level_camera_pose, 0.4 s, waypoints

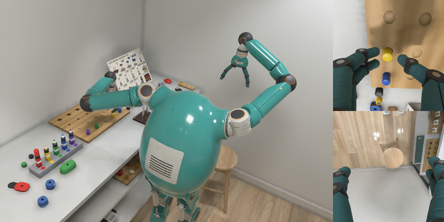R 444 663 1380, 0 100 0, -85 0 52, 126, tips 0 -75 146, 12 74 147, -12 74 147. L -272 1028 1545, 0 100 -1, -87 1 50, 29, tips 0 24 145, 12 -22 146, -12 -23 147. Base. Camera 1896, 5 55 84, 100 -9 0
R611666595500600500415500552126t500500500i500500500m500500500 L432757636500600499413501550029t500500500i500500500m500500500 B500500500

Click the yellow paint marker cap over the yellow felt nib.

L434762639500600500413500550029i500499500
